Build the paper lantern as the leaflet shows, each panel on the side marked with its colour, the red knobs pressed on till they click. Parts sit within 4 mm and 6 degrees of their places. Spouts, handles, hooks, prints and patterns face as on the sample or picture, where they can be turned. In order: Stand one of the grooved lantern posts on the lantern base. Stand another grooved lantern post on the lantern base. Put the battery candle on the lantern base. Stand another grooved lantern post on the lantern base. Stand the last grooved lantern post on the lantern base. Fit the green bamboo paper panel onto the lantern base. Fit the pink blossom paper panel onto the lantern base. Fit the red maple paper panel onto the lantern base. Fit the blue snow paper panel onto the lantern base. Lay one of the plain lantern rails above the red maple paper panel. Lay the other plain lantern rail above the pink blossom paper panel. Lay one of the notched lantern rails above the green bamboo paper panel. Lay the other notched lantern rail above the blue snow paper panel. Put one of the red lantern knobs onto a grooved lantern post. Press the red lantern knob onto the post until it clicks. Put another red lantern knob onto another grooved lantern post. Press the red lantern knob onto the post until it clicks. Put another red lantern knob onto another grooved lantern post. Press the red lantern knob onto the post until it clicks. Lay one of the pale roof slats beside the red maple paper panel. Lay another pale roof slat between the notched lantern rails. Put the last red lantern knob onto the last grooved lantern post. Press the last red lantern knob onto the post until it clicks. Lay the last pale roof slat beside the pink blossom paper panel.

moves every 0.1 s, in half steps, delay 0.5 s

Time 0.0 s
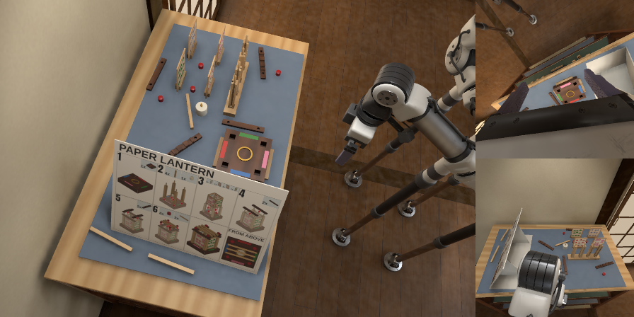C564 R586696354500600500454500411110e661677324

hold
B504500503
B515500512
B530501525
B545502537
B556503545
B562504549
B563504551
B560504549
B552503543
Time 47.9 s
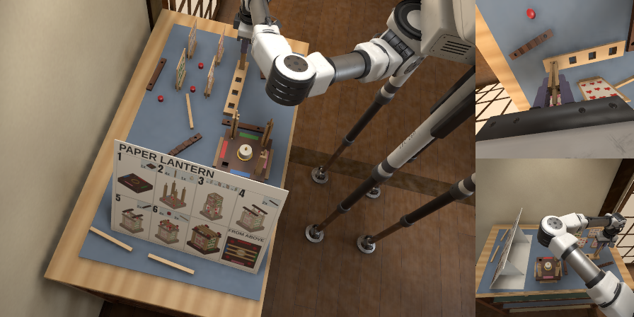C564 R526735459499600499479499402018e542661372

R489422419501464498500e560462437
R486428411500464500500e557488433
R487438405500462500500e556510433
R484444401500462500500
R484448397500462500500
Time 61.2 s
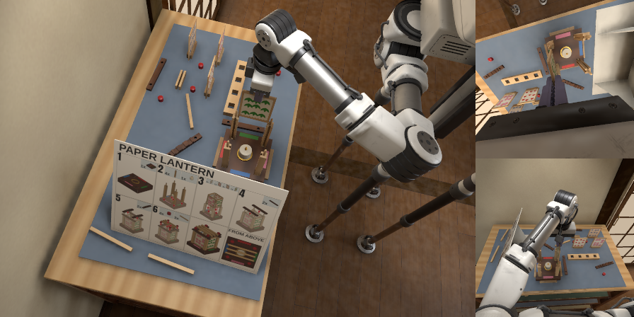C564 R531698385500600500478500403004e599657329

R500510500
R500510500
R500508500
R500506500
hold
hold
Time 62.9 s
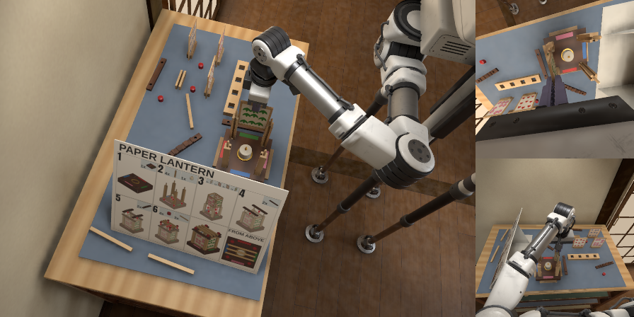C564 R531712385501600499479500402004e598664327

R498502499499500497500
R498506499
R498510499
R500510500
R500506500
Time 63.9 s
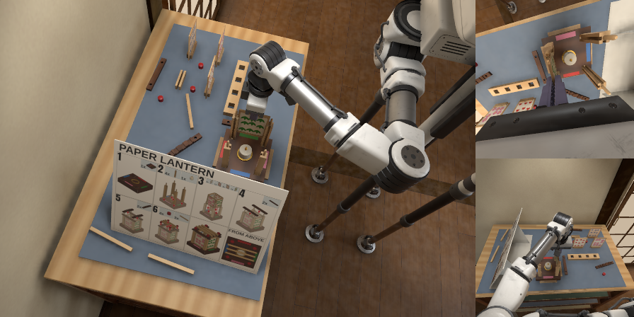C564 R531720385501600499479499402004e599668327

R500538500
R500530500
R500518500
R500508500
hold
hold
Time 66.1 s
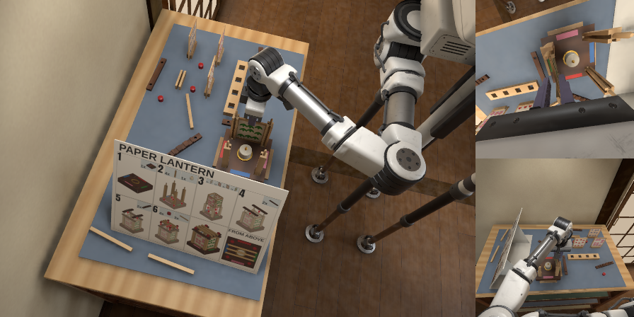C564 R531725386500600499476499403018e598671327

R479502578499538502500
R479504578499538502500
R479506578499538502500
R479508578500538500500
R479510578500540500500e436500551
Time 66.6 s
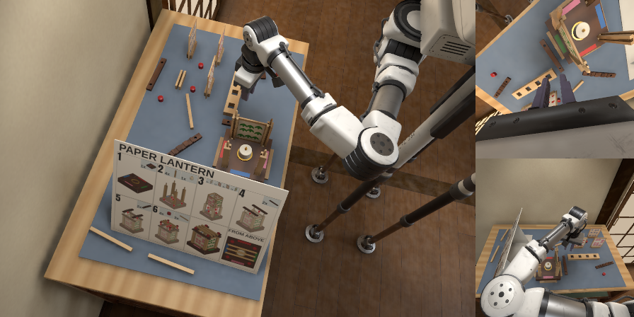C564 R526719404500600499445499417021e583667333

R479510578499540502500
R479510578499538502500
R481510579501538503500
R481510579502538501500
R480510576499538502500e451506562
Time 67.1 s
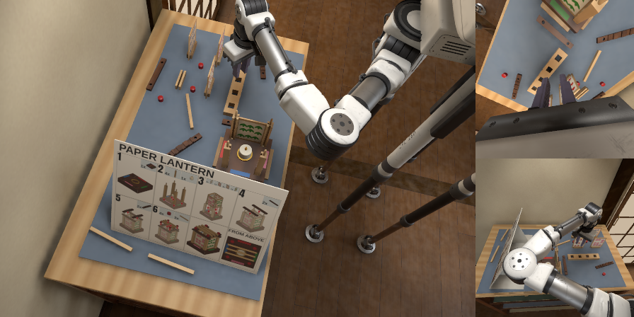C564 R520720424499600498420498440021e564668344

R479512578499538502500e454500565
R479512578499538502500e459500565
R479514578502540501500e461506568
R480514576502540501500
R480516576501538503500
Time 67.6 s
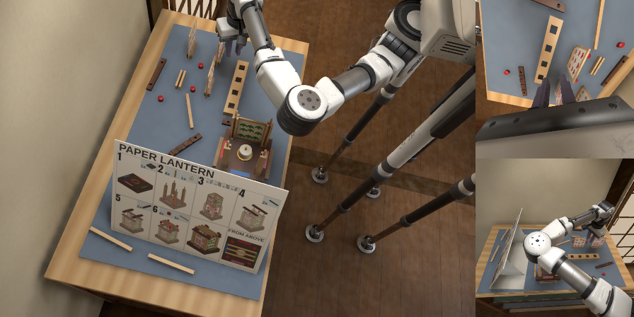C564 R515723444497600499405497470021e550669359

R484518567499534502500
R489518550499526502500
R492514529500516500500
R497506512
hold
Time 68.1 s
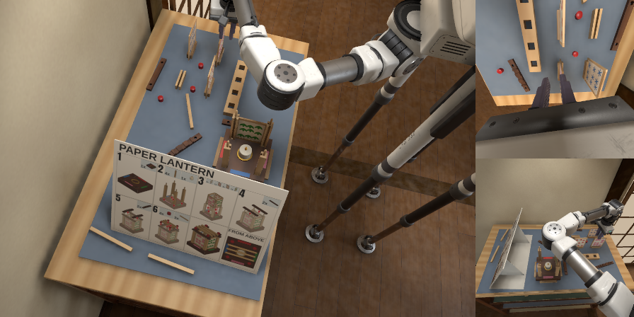C564 R510726463497600500400497504021e539670376

R501500498502500501500
hold
hold
R500512500
R500526500
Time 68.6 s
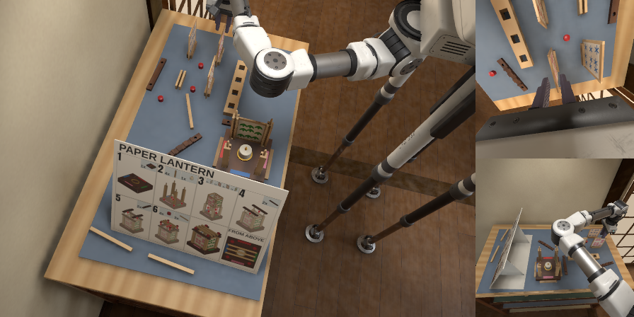C564 R507729472496600500402496521021e535673386

R500536500e499510502
R500536500
R500528500
R500518500
R498508499
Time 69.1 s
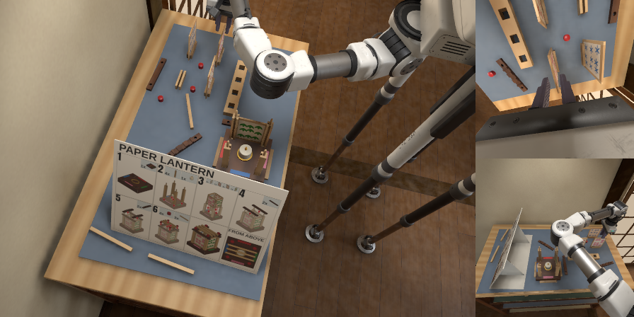C564 R507731472496600501402496521021e535674386

hold
hold
R500500500500500500479
hold
hold
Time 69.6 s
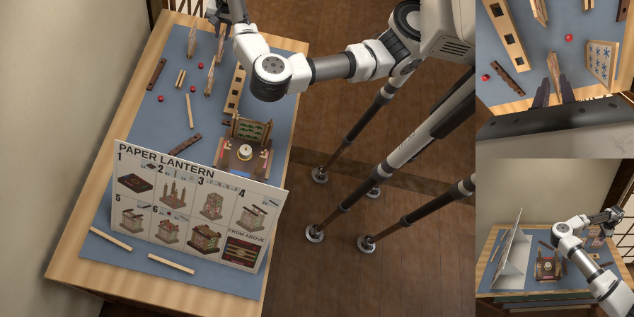C564 R507738472496600501402496521021e535677386

hold
hold
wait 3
R500484500
R502466496
R507446479
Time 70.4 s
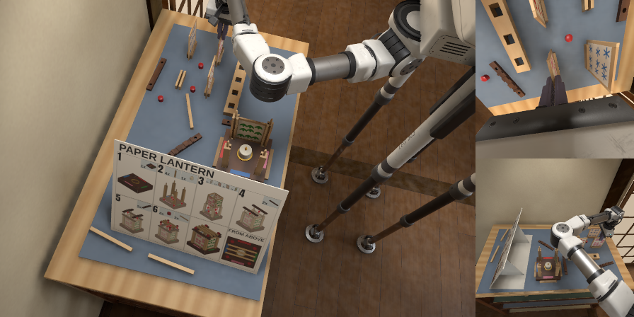C564 R507738472496600501402496521004e535677386

R515438456
R522436429e530468432
R528442410499500497500e540468417
R532448401e548472414
R532452401e555478413
R532452401e562482413
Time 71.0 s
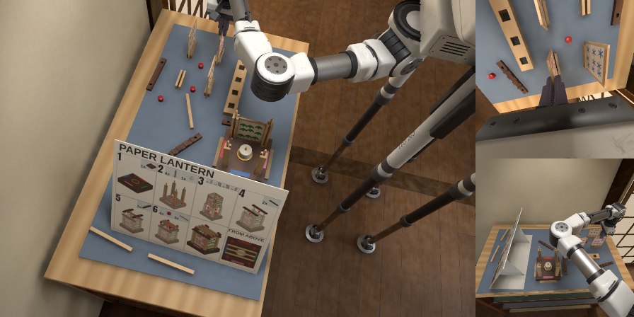C564 R508730470496600501402496521004e535674384

R533454399499500497500e566484418
R531454398
R531454398499500497500
R533452399e583484429
R533452399499500497500e594462434
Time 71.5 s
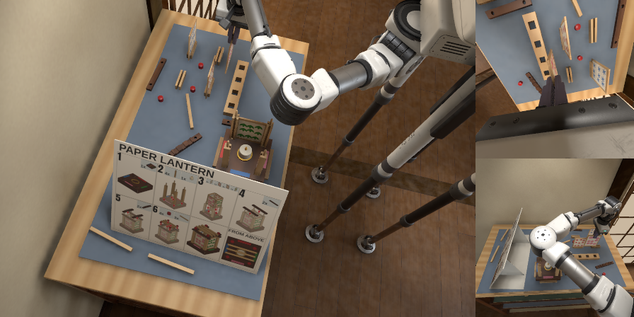C564 R516716447496600501402496521004e546667364

R533452399499500497500e600458441
R533454399e605456450
R531454398499500497500e606460457
R531454398e602468466
R533454399499500497500e605466474
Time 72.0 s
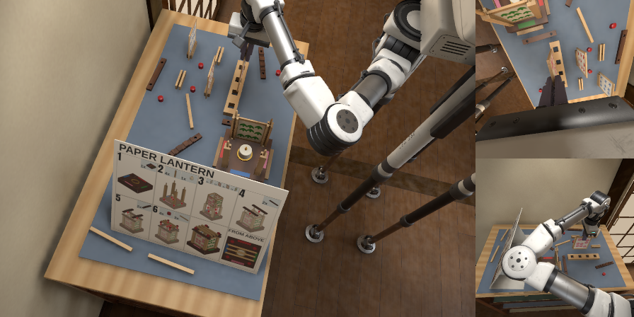C564 R524704421497600501402497521004e564664344

R533458399e602472481
R531468398e595488482
R531486400e594488491
R524522421499500497500e576498492
R518552449e548520490
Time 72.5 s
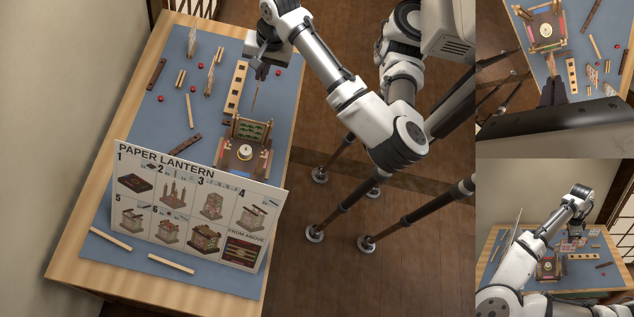C564 R533692395499600501402499521004e591654332

R508558477e520530489
R501546492e509522493
R501524498
hold
hold
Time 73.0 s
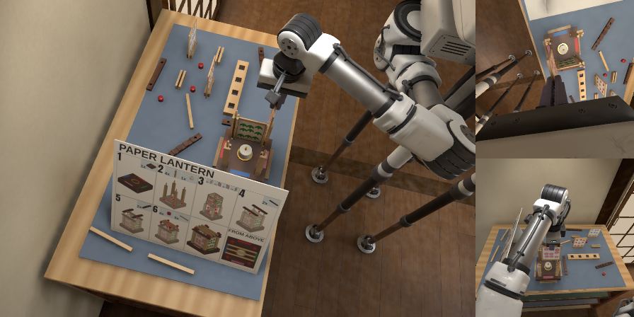C564 R540690372500600501402500521004e615650328

hold
R499506502
R499510502
R500512500
R500510500
R500508500
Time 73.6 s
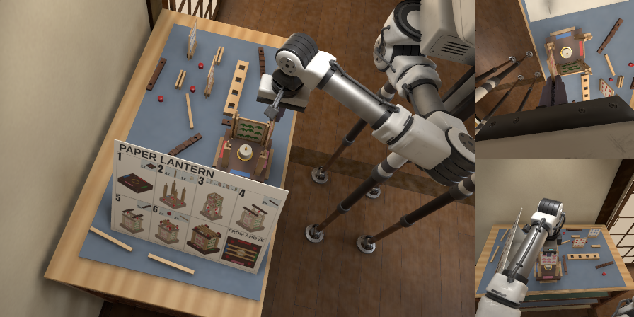C564 R541698370501600500402500521004e618655327

R500506500
R500504500
hold
hold
hold
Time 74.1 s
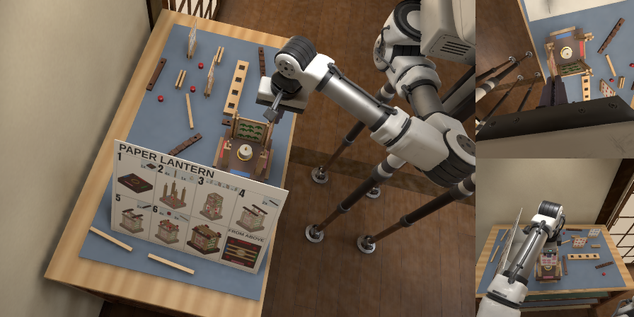C564 R541700370501600500402500521004e618656326

R500516500
R500536500500498500500
R500562500e502526495
R500578500e505530493
R500572500
R500552500
R500526500
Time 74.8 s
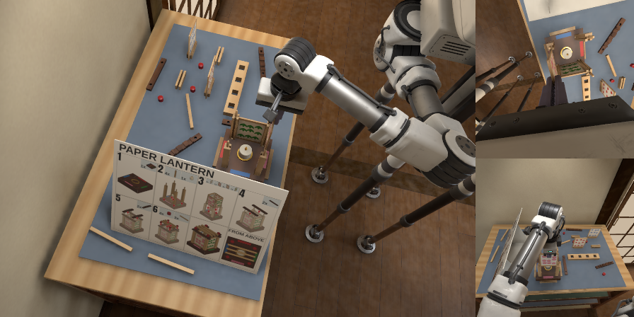C564 R541702370501600500402500521004e618657326

hold
hold
hold
R502502501
R502506501
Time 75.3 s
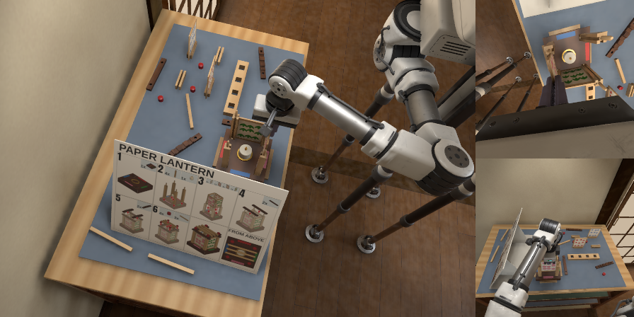C564 R541718370501600500402501520004e618664325

R500508500
R500508500
R500506500
hold
hold
R499500502
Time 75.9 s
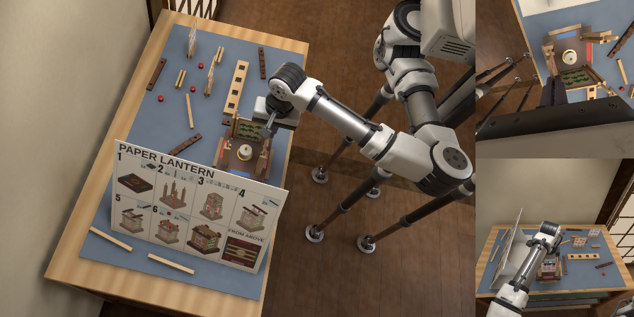C564 R541720370501600500402501520004e618665325

R499494502503502499500
hold
R500498500
R500502500
hold
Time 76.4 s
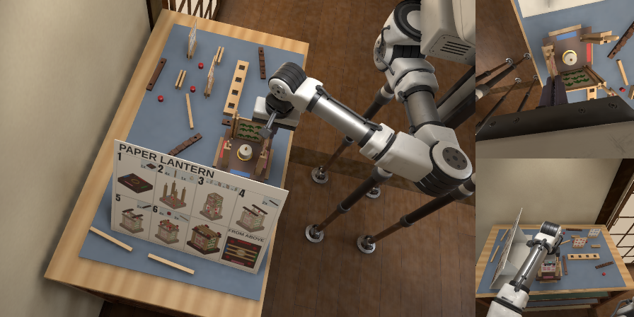C564 R541720370500600499402500520004e618665325

hold
hold
R500502500500498500500
R498504499
R498506499
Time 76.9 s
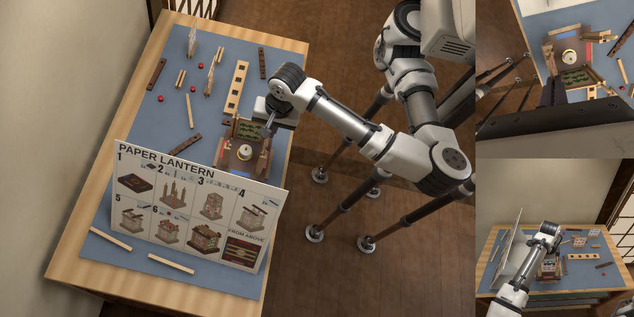C564 R541719370501600500402501521004e618665324

R500508500
hold
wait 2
R501514498497500501500
R501530498
R500540500e498512499
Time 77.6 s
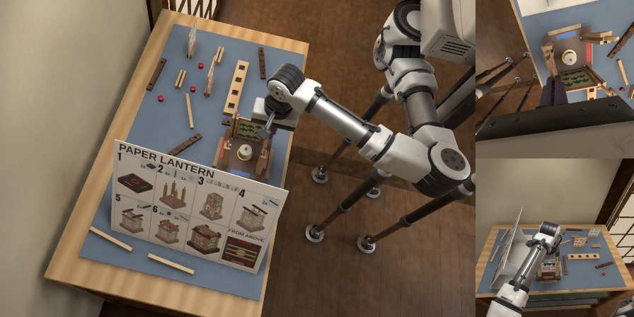C564 R541721370501600500402501520004e618666324

R500538500
R500528500
R500518500
hold
hold
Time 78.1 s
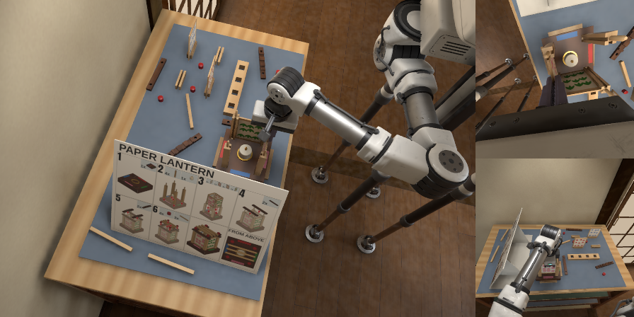C564 R541725370500600499402501520004e618667324

R500500500
hold
hold
R500500500500500500514
hold
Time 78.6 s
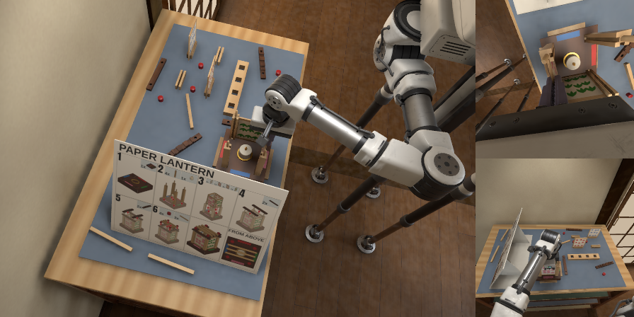C564 R541730370500600499402500520004e618670324

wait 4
R500492500
R500476500
R494452508
R484432526e472462505
R469432552500500500503e441458509
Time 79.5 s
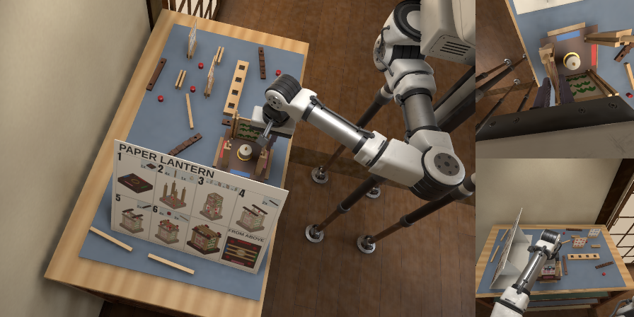C564 R541730370500600499402500520018e618670324

R453452578e410464515
R443478595502502501500e392476523
R438498602501500503500e387484529
R440510603501500503500e386492537
R440518603501500503500e387500544
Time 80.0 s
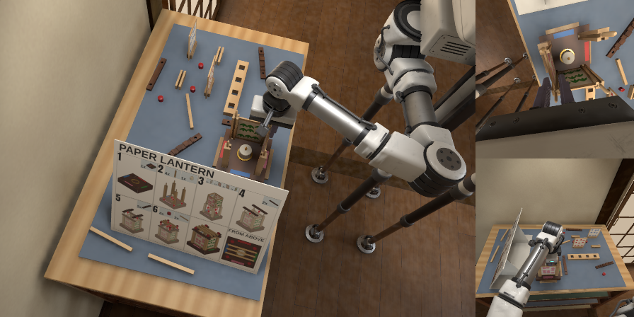C564 R539719374500600499402500520018e615666325

R440522603e391504551
R441526601501500503500e396506557
R441528601e400512563
R440530598501500503500e407512568
R442530597503500503500e413516573
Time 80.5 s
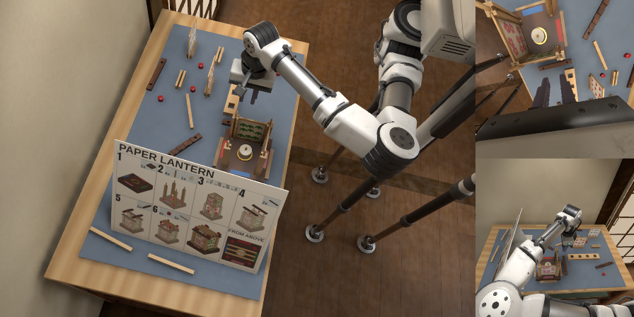C564 R524716398499600499402499520021e589659331

R444532593e426514570
R455530578
R468526554
R484518528
R492508509
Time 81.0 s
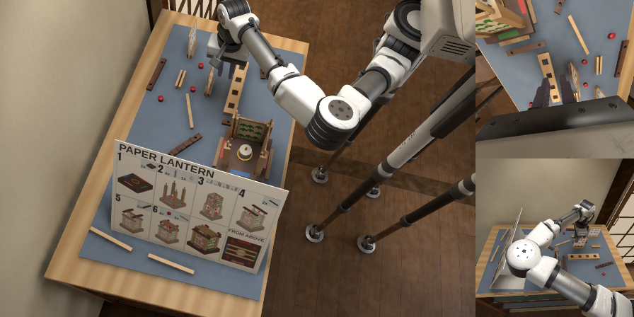C564 R509723423498600500402498520021e562661347

R497502501
hold
hold
hold
R500512500
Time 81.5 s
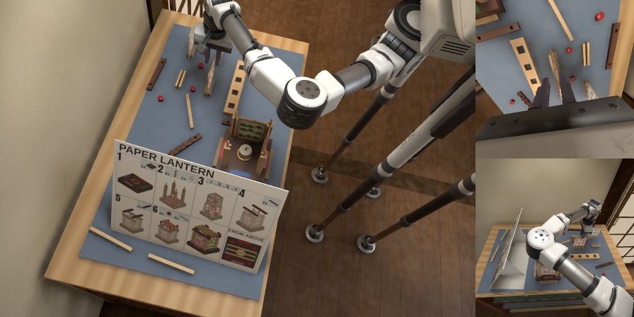C564 R500729438497600501402497520021e549665361

R500524500499502502500
R500534500
R500534500
R500528500
R500520500
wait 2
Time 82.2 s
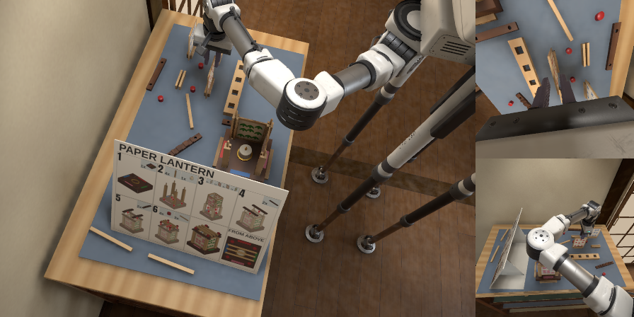C564 R500732438496600501402496521021e548667361

hold
R502500501500500500479
hold
R500500500
hold
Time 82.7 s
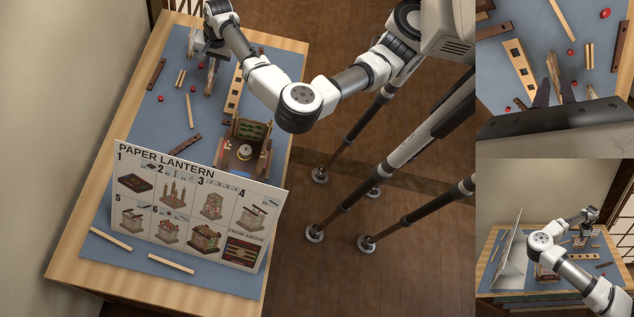C564 R500738438496600500402496521021e548670361

hold
hold
hold
hold
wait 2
R500486500e503484497
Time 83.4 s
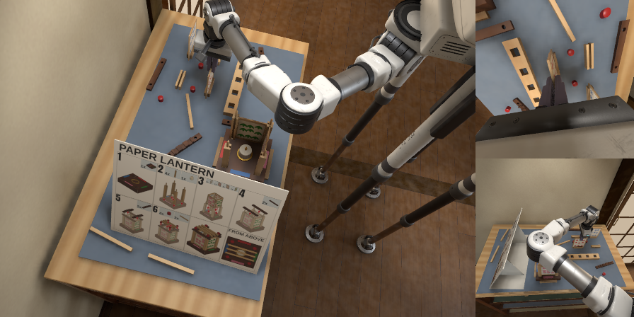C564 R500738438496600500402496521004e548670361

R502468496
R504442482
R510428463501500498500
R515422441
R520426424e555462450
R522430416499500497500e563460447
R521430411
R523432412499500497500
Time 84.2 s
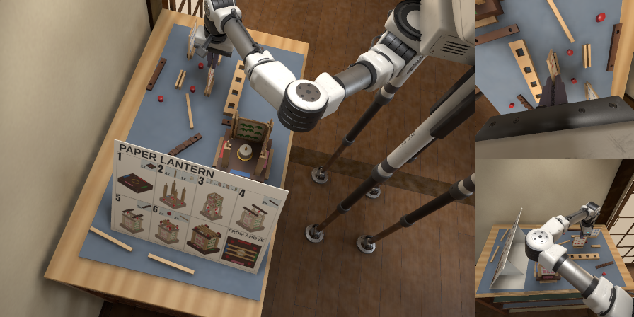C564 R500730436495600501402495521004e549666360

R523434412499500497500
R522434414e564476463
R521432411499500497500e562476468
R521432411e562474473
R522436409500500496500e560482474
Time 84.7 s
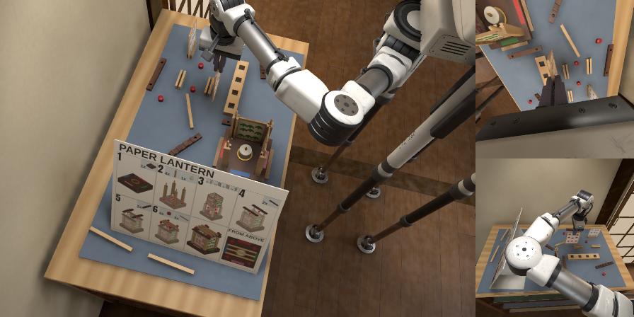C564 R506711416497600501402497521004e563657347

R523448407e559488475
R521466411e556498476
R518504429e544512480
R512540453e530524482
R505554478499502497500
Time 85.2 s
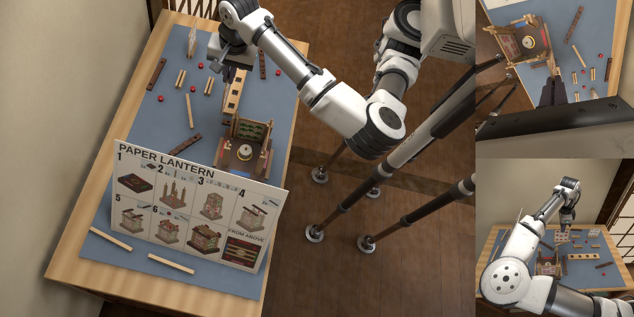C564 R512694393498600501402498521004e579652338

R501544494
R500524500
hold
hold
R499500502
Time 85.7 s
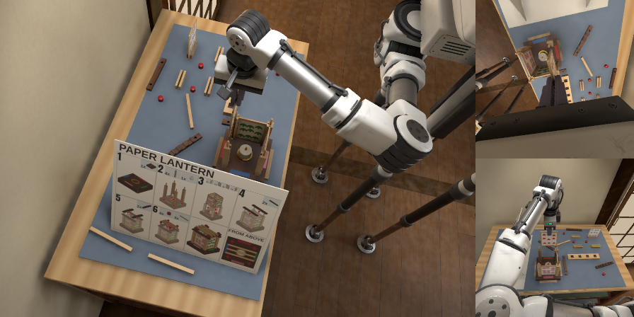C564 R516693376500600501402500521004e592653332

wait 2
R500504500499498502500
R500508500
R500512500
R500510500
R500508500
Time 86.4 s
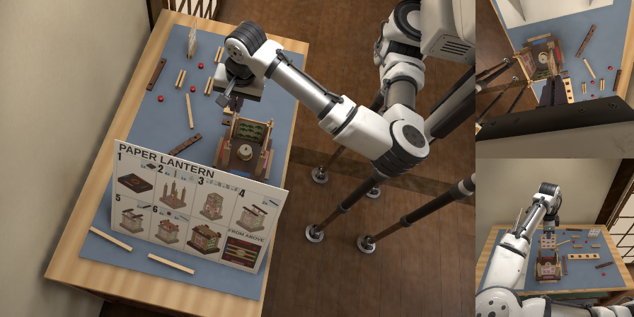C564 R516698376501600501402501522004e592656331

R500508500
hold
hold
hold
R501516498
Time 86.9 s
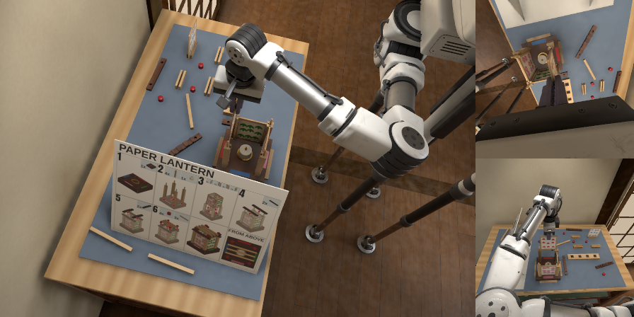C564 R516700376500600500402500521004e592657330

R501536498500502500500e501510498
R501562498
R500576500
R500572500
R500552500
R500526500
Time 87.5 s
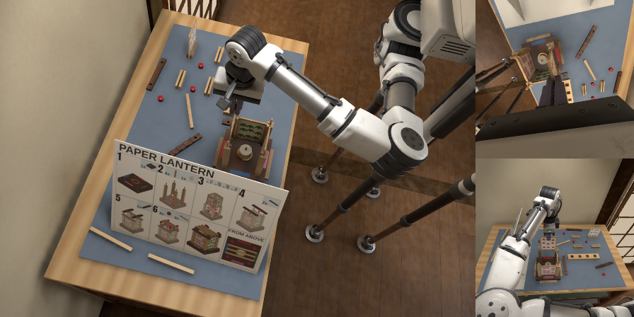C564 R516701376500600500402500521004e592658330

R500508500
hold
hold
R500504500501500498500
R500506500
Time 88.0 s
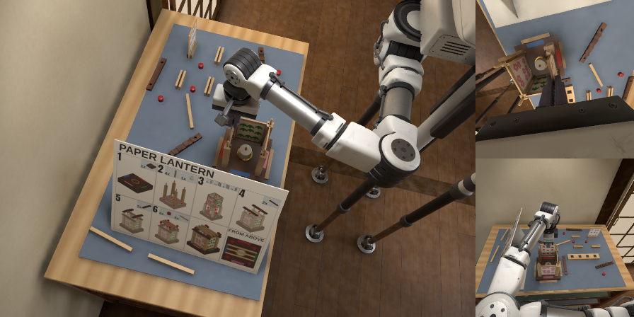C564 R516718375500600500402500522004e593666329

R500510500
R500510500e503496499
Re499492502
hold
hold
hold
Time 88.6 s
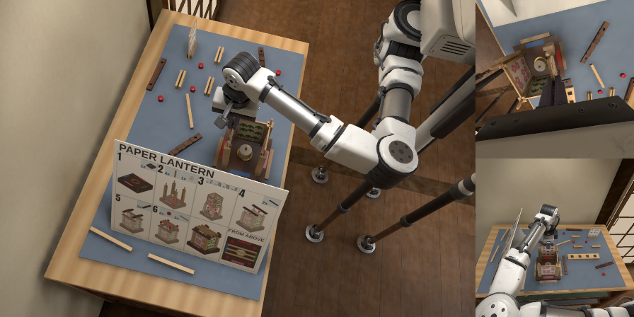C564 R516719375501600500402501522004e592667329

hold
R500514500
R500530500497500501500
R500540500
R500540500
R502530501
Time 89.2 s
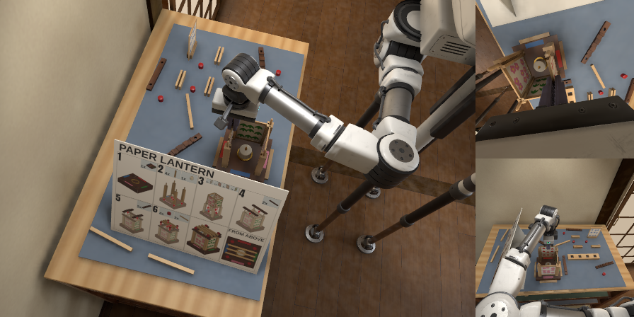C564 R516721375501600500402501522004e593667329

R500518500
hold
R500502500
hold
hold
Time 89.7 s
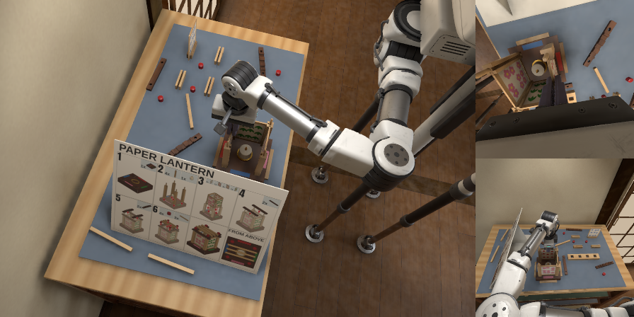C564 R516728375501600499402501522004e592670328

hold
R500500500500500500514
hold
hold
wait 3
R500492500
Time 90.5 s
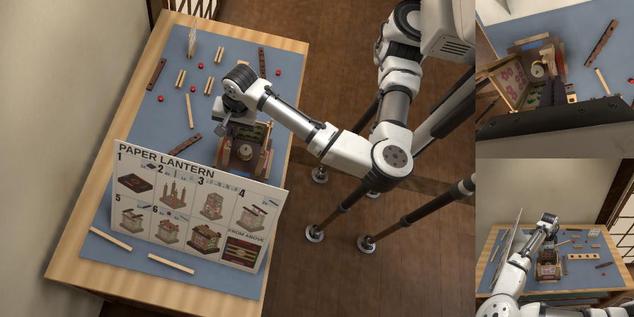C564 R517730375500600499402501522004e592672328

R500478500
R497454507
R494428519e485462509
R486418542500498500503e469452517
R479428569502498501500e449456526
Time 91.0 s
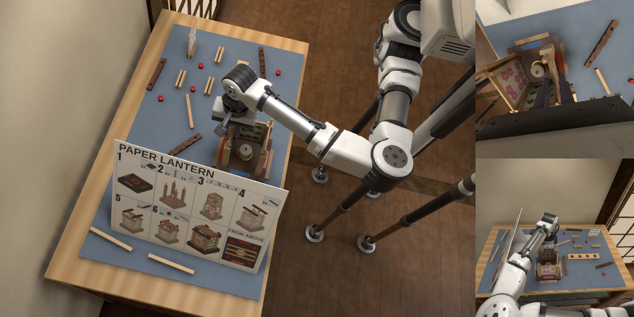C564 R517730375500600499402501522018e592672328

R471452592e433468534
R466474603e420478544
R465492609e418486547
R464502608501500503500e418492554
R465510609e421496557
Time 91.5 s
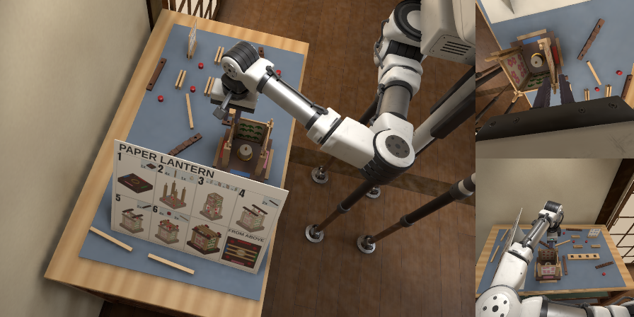C564 R515715381500600499402500521018e589665330

R465516609e420502563
R465520609e421504570
R464524607501500503500e428510571
R464526607e432510575
R467526606e437508579
